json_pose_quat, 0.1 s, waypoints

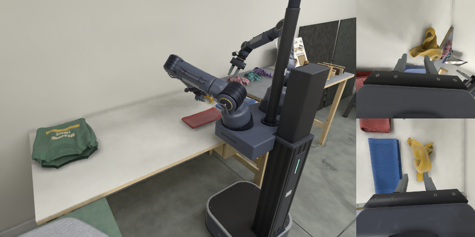R 551 -285 1010, 15 42 -89, 98 1 17, 40. L 548 -28 897, 35 -67 -66, 38 -54 75, 46. Base. Camera -626 918 1589, 74 -45 -50, -53 -85 -3
{"right": {"position": [0.551, -0.285, 1.010], "rotation": [0.094, -0.670, -0.706, -0.212], "gripper": 0.040}, "left": {"position": [0.548, -0.028, 0.897], "rotation": [0.405, 0.875, 0.255, 0.081], "gripper": 0.046}, "base": [0.000, 0.000, 0.000]}

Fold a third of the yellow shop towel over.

{"right": {"position": [0.552, -0.285, 1.010], "rotation": [0.095, -0.670, -0.705, -0.213]}, "left": {"position": [0.548, -0.046, 0.877], "rotation": [0.431, 0.874, 0.206, 0.082]}}
